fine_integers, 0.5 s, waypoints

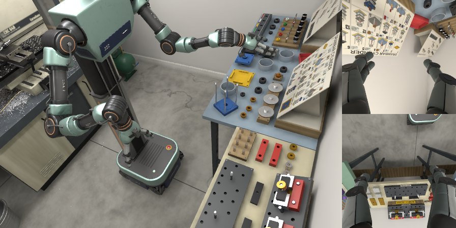R 438 -362 1098, 12 2 -99, 0 100 2, 126, tips 0 -75 146, 12 74 147, -12 74 147. L 740 368 1175, 72 57 -39, -62 78 0, 110, tips 0 64 146, 12 -63 147, -12 -63 147. Base. Camera 905 -695 1866, -42 52 -74, 86 48 -15
43767,-36228,109796,-19,30229,261,12610,0,-7489,14558,1152,7365,14673,-1152,7365,14673,73962,36805,117453,-6563,18903,4327,10953,0,6397,14556,1152,-6265,14683,-1152,-6266,14682,0,0,0

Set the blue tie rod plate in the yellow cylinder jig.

43768,-36241,109793,-19,30228,257,12610,0,-7487,14560,1152,7360,14675,-1151,7360,14675,69015,31010,110422,-11458,22275,1816,10977,0,6361,14595,1152,-6300,14675,-1151,-6300,14675,3,-2,1
